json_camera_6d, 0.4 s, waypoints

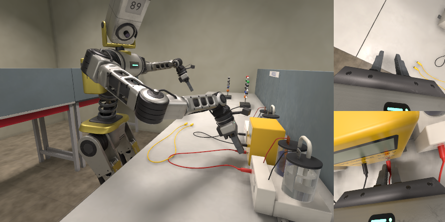R 284 148 694, 46 89 4, -35 22 -91, 11. L 175 -155 1280, 50 85 15, -9 23 -97, 32. Base. Camera 350, 0 -97 -23
{"right": {"position": [0.284, 0.148, 0.694], "rotation": [0.814, -0.406, -0.415, -0.354, 0.220, -0.909], "gripper": 0.011}, "left": {"position": [0.175, -0.155, 1.280], "rotation": [0.861, -0.469, -0.195, -0.094, 0.231, -0.969], "gripper": 0.032}, "base": [0.000, 0.000, 0.000]}

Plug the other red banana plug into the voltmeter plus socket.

{"right": {"position": [0.303, 0.148, 0.686], "rotation": [0.818, -0.407, -0.406, -0.344, 0.219, -0.913], "gripper": 0.000}, "left": {"position": [0.177, -0.155, 1.280], "rotation": [0.862, -0.468, -0.195, -0.094, 0.231, -0.969], "gripper": 0.032}, "base": [0.001, 0.000, 0.000]}
